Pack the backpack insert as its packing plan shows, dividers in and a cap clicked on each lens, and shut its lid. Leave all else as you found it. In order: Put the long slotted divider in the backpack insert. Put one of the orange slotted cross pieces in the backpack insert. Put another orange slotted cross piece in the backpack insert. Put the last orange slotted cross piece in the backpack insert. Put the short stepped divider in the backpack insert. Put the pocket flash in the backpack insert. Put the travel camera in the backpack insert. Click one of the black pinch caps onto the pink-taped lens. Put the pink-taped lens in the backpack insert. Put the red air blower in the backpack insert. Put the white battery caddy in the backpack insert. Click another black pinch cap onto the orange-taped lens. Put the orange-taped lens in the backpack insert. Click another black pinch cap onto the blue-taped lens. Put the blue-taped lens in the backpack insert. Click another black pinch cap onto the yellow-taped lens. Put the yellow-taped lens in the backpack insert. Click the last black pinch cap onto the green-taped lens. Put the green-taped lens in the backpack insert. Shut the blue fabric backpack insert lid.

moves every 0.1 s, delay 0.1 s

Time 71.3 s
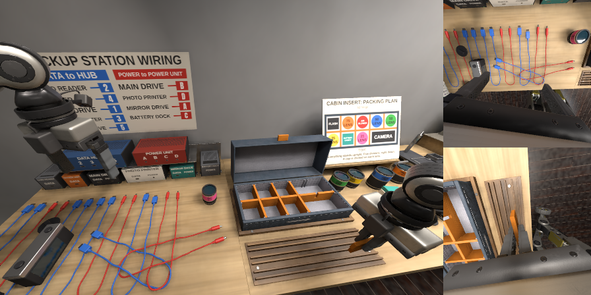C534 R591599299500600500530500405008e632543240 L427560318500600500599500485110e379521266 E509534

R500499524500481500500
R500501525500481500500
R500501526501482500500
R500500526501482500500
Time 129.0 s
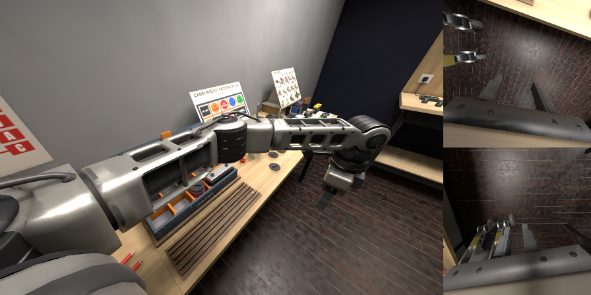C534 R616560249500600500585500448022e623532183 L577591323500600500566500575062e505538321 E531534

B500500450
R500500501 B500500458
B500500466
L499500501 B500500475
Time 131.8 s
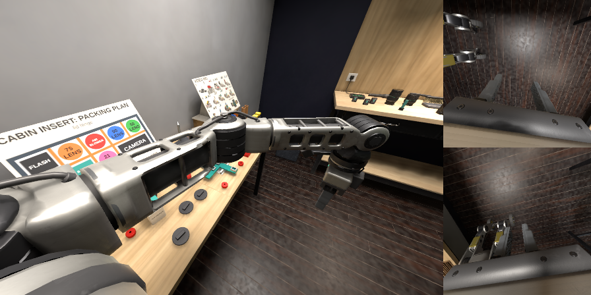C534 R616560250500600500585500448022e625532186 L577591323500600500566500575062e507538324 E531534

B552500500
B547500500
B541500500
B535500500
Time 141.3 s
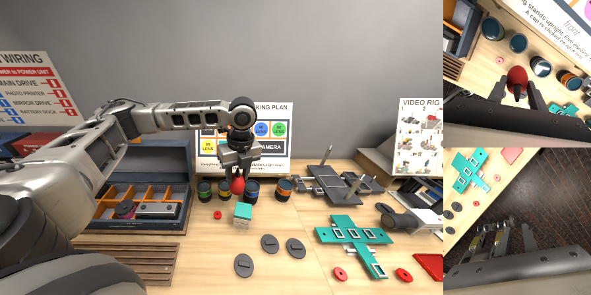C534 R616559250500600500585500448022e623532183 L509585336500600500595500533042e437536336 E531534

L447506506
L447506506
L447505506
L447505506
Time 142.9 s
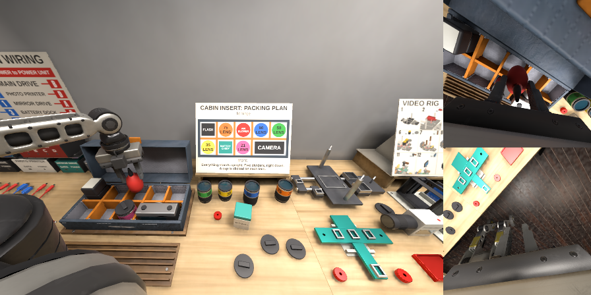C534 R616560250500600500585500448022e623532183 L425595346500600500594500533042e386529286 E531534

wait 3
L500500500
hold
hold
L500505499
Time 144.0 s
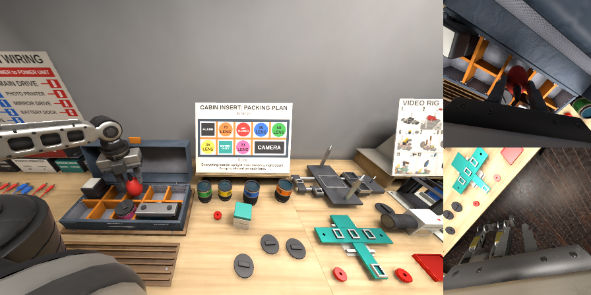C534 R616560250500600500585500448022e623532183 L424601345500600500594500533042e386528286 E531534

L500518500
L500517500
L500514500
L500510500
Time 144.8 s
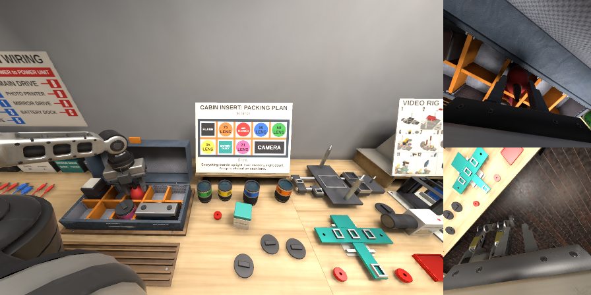C534 R616560250500600500585500448022e623532183 L424611345500600500595500533042e387529290 E531534

L500500500500500500520
hold
hold
hold
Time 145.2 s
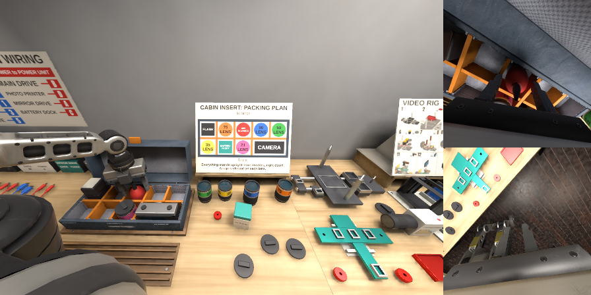C534 R616560250500600500585500448022e623532183 L424611345500600500595500533062e387529290 E531534

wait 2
L500489500
L500476500500501500500
L503463499500504500500
L508457498500507500500e497502492
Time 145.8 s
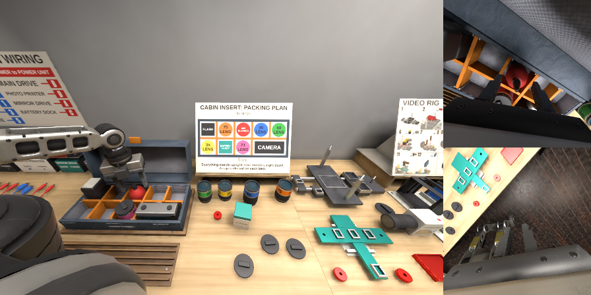C534 R616560250500600500585500448022e623532183 L424604345500600500595500531062e387528288 E531534

L524465495500508500500
L540479492500509500500
L550493490499509500500
L553502489499508500508
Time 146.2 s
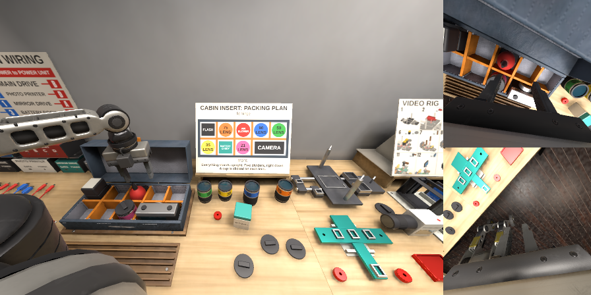C534 R616560250500600500585500448022e623532183 L437591343500600501598500519062e387529289 E531534

L554506488500508500500
L554506488500508500500
L554506489500507500500
L554506489500507500500
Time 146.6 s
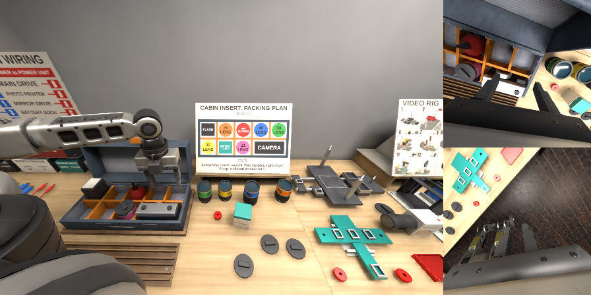C534 R616560250500600500585500448022e623532183 L464594337499600500600501506070e398534309 E531534

L554506489500507499500
L553506489500507499500e541509537
L553506488500508500500
L554505489500508500500
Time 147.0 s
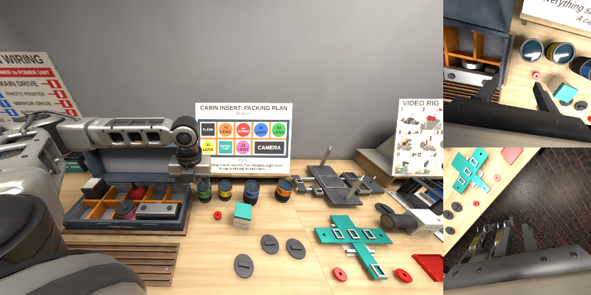C534 R616560250500600500585500448022e623532183 L487596332499600500600501495070e416539326 E531534

L554506489499507499500
L553506489500507499500
L550506489500507499500
L546506490500507500500
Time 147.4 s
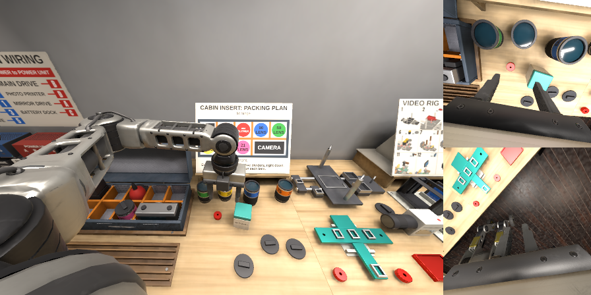C534 R616560250500600500585500448022e623532183 L508598328499600500599501485070e433542334 E531534

L533507493500505500500e535504506
L519509496e520503502
L508506498500501499500e506500501
Le501501500
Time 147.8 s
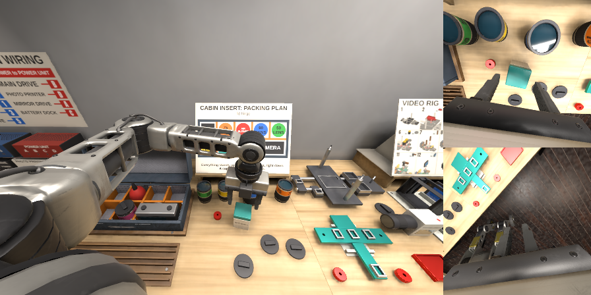C534 R616560250500600500585500448022e623532183 L521602325499600500598501479070e449545337 E531534

hold
hold
hold
L500508499500501500500
L500515498500502500500
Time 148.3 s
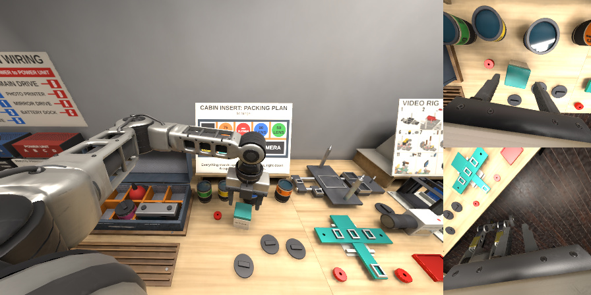C534 R616560250500600500585500448022e623532183 L521602325500600500598500479070e450546337 E531534

L500517498
L501515500
L500513500
L500510500
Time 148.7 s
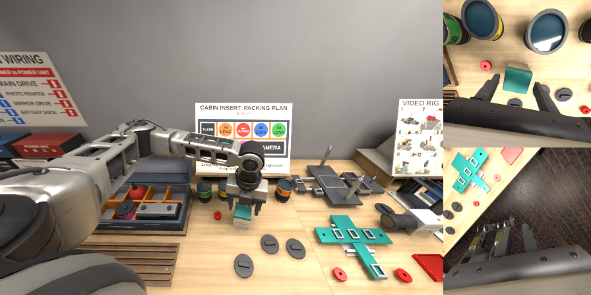C534 R616560250500600500585500448022e623532183 L521609325500600500597500477070e450548337 E531534

hold
L500502500
L500500500500500500460
L500500500500500500460
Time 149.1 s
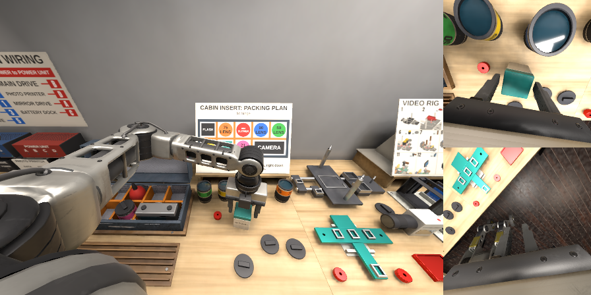C534 R616560250500600500585500448022e623532183 L521611325500600500597500477070e450550336 E531534

L500500500500500500460
L500500500500500500490
L500500500500500500490
L500500500500500500490
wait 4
L500489500
L500477500500499500500
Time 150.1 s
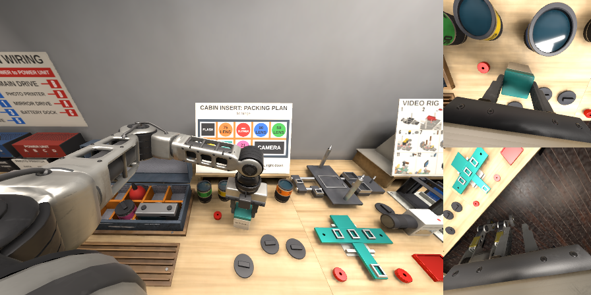C534 R616560250500600500585500448022e623532183 L521611325499600500597500477054e450550336 E531534

L500464500
L496455500500498500500e497479503
L484456501500497500500e485478501
L470464501500497500500e471482497
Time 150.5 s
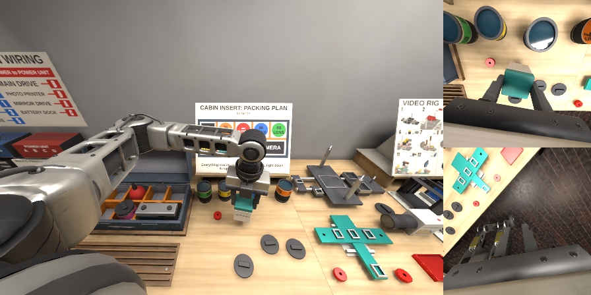C534 R616560250500600500585500448022e623532183 L520597325500600500598500479054e449544337 E531534

L457479501500497500500e455487492
L449492501500497500500
L447497501500498500500
L447497501500498501500
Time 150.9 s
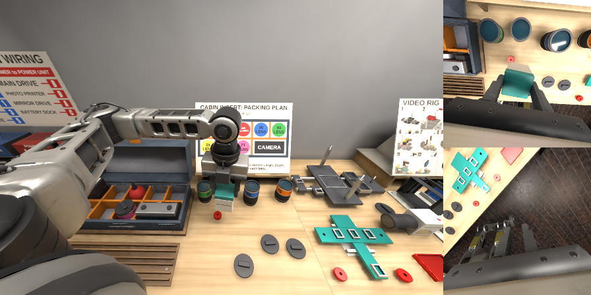C534 R616560250500600500585500448022e623532183 L503587325500600500599500484054e431537334 E531534

L446499501500497501500
L447499501
L447498501500498500500
L447498501500497501500
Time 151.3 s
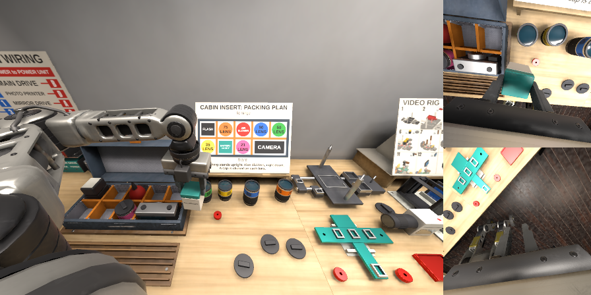C534 R616560250500600500585500448022e623532183 L476586326500600500599500487054e402534314 E531534

L447498501500497501500
L447498502500498500500
L447498502500498500500
L447498501500497501500
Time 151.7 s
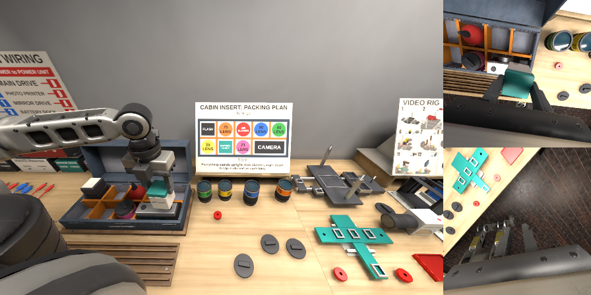C534 R616560250500600500585500448022e623532183 L456585326500600500600500490054e390530296 E531534

L447498501500497501500e487495451
L447498501500498500500e491498453
L447498501500498500500e495496458
L447498501500497501500e498497465
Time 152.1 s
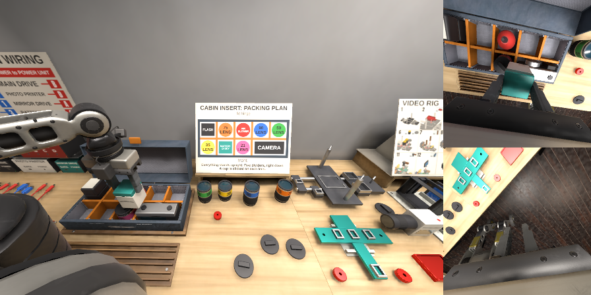C534 R616560250500600500585500448022e623532183 L432585326500600500600500494054e384528273 E531534

L451500501e500499474
L458504501500498500500e500500479
L470510501
L481515501500499501500
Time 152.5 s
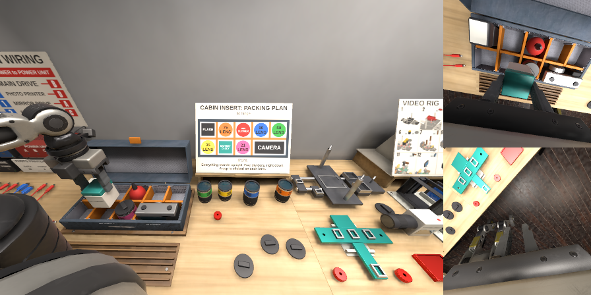C534 R616560250500600500585500448022e623532183 L409587327501600500600499498054e383527259 E531534

L490517501
L496516500
L499509500
L500502500
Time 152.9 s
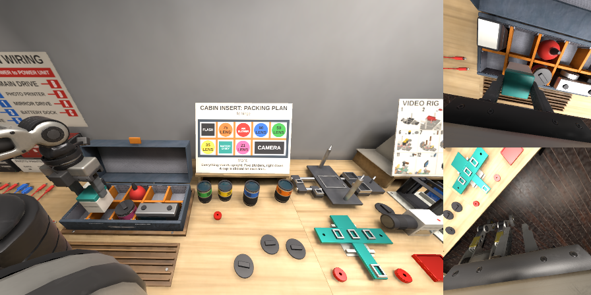C534 R616560250500600500585500448022e623532183 L406593327500600500600500499054e383527259 E531534

hold
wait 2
L500505499
L500511499
L500514499
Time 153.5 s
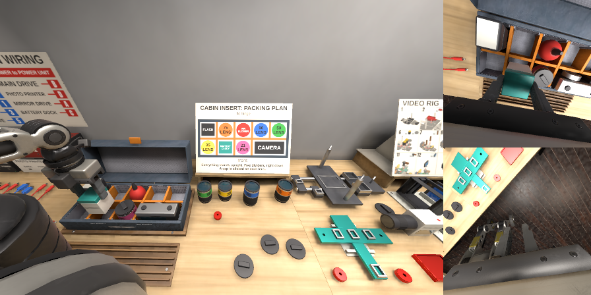C534 R616560250500600500585500448022e623532183 L405595327500600500600500499054e383527259 E531534

L500515500
L500516500e500505504
L500517500
L500517500
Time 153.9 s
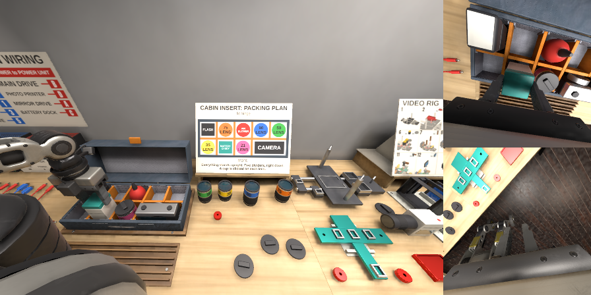C534 R616560250500600500585500448022e623532183 L405602327500600500600500499054e383528261 E531534

L500515500
L500511500
L500506500
hold
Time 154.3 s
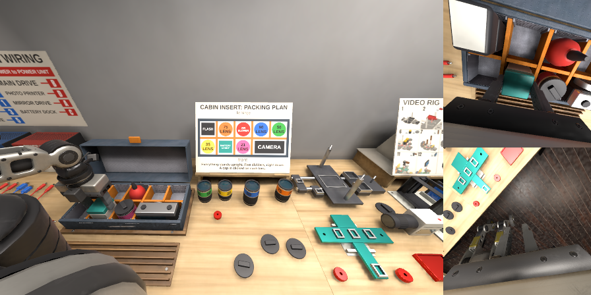C534 R616559250500600500585500448022e623532183 L405608327500600500600500499054e383528263 E531534

L500500499
hold
hold
L500501500500500500510
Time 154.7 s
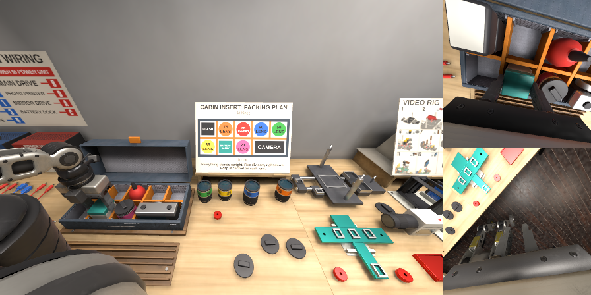C534 R616559250500600500585500448022e623532183 L405609327500600500600500499054e383528263 E531534

L500501500500500500507
hold
hold
hold
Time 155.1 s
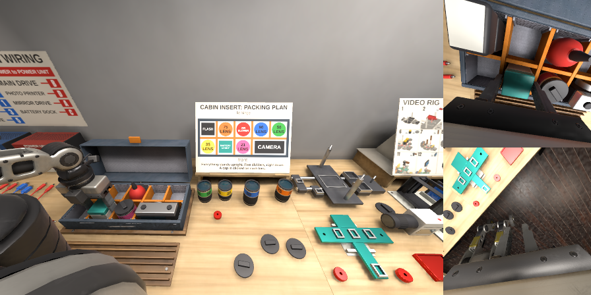C534 R616559250500600500585500448022e623532183 L405609327500600500600500499061e383528263 E531534

hold
L501489500
L501477500500501500500
L504465500500505500500e500498491
L511460501500511500500e500498494
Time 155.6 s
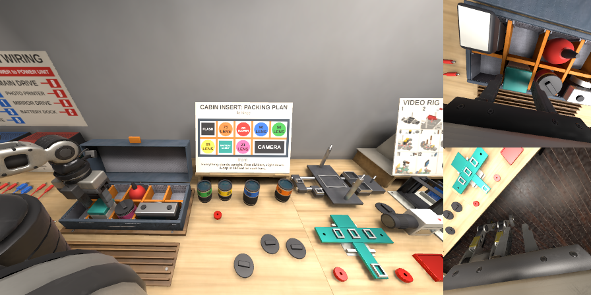C534 R616560250500600500585500448022e623532183 L406602327499600500600501497061e383527262 E531534

L526469502500515500500e500500507
L541482503499517500500
L550493505499516500500
L553501504499515500467
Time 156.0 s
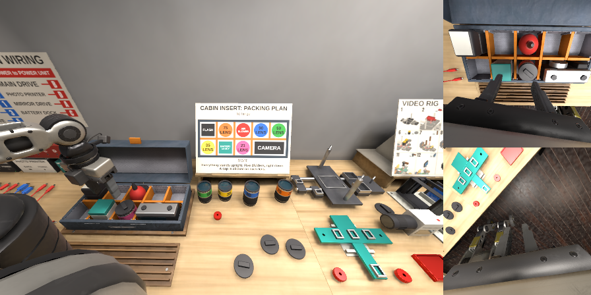C534 R616560250500600500585500448022e623532183 L422591328499600500596501472061e383528268 E531534

L554503504500515500500
L554504503500515499500
L554504502500514499500
L554503500500514500500
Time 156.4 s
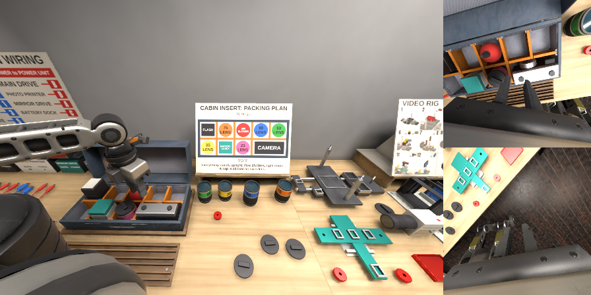C534 R616560250500600500585500448022e623532183 L446593330500600500587500451028e387530289 E531534

L554503497500515500500
L554504495500515499500
L553504493500515499500
L553503492500515499500
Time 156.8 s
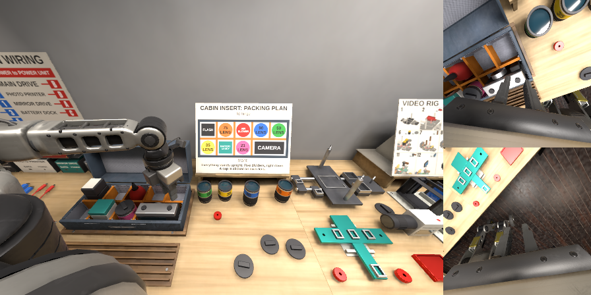C534 R616560250500600500585500448022e623532183 L467594328499600500576500435028e396533306 E531534

L553503490500515500500e544509544
L552503487500515500500e550505540
L552503486500515499500e553505534
L552503486500515499500e554509528
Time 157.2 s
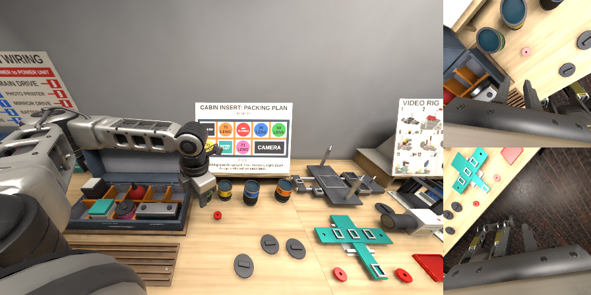C534 R616560250500600500585500448022e623532183 L490595323499600500559501419028e415537325 E531534

L552503486500515499500e557508523
L552504485500515500500
L552503485500515500500
L552503485500515499500
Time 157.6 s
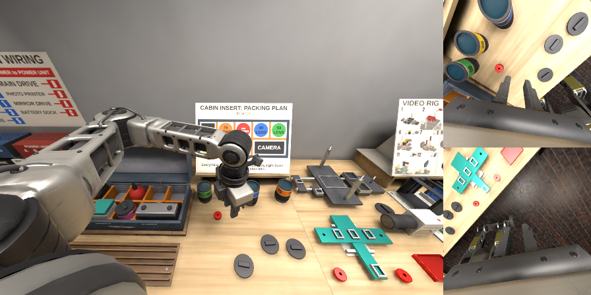C534 R616560250500600500585500448022e623532183 L513597317499600500539501408028e441540336 E531534

L552503485500515499500
L552503486500515499500
L552503486500515499500e554499493
L551504486500515499500
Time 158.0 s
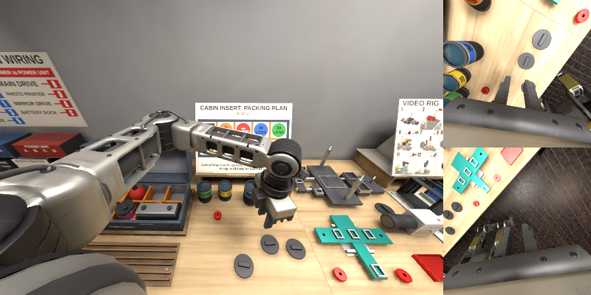C534 R616560250500600500585500448022e623532183 L539598310499600500514500401028e472542336 E531534

L547505487500515499500
L540509489500513500500
L529514492500509500500
L518517496500505499500
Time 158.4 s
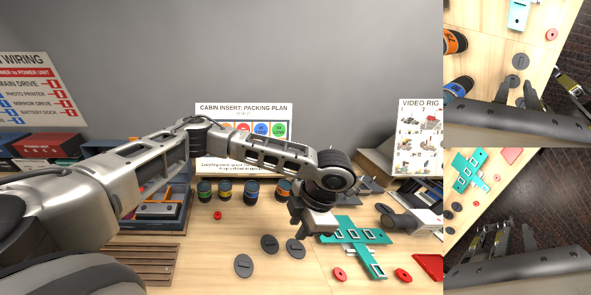C534 R616560250500600500585500448022e623532183 L555601305499600500496500400028e487543332 E531534

L509519499
L503518500
L501511500
hold
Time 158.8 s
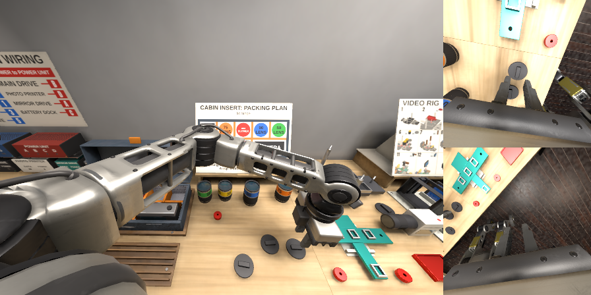C534 R616560250500600500585500448022e623532183 L559609304500600500494500400028e491547329 E531534

hold
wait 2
L500511499500499500500
L500522499500498500500
L500525499500498500500
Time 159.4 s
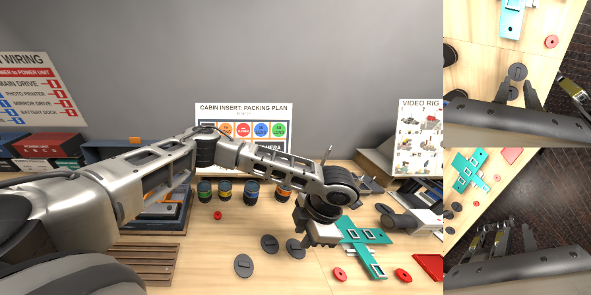C534 R616560250500600500585500448022e623532183 L559612304500600500495500400028e491550328 E531534

L500522499501498500500
L500518499
L500513500
L500507500e500499500
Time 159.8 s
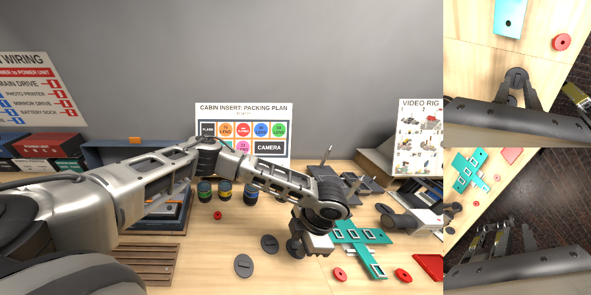C534 R616560250500600500585500448022e623532183 L559621304500600501497501400028e492555327 E531534

L500502500
hold
L500500500499500500472
hold
